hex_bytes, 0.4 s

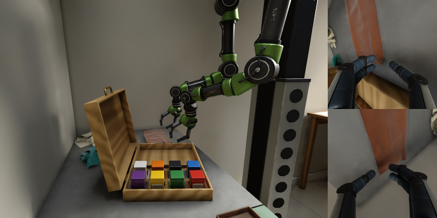R 5 357 1103, -57 82 -2, -82 -57 -3, 30, tips 0 -24 146, 12 23 147, -12 23 146. L 63 357 883, -57 82 5, 82 57 -7, 29, tips 0 24 145, 12 -23 146, -12 -23 147. Base. Camera 399, 0 22 98, 100 0 0

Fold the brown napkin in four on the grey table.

8728BE67481B80A807C3380080080080080080080080080082A75F65B800800800C3B800800800800800800800800800800800800
